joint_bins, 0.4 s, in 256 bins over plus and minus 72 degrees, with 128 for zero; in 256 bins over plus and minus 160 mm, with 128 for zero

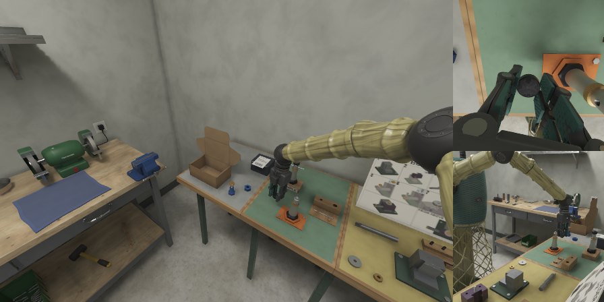R joints 115 -11 42 74 -43 -53 75, 776 233 95, 1 0 -100, -28 -96 0, 31. Torso joints 732. Camera 123 54 724, 69 51 -52, 59 -81 0

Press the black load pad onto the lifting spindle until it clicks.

134 144 138 140 118 120 76 0 128
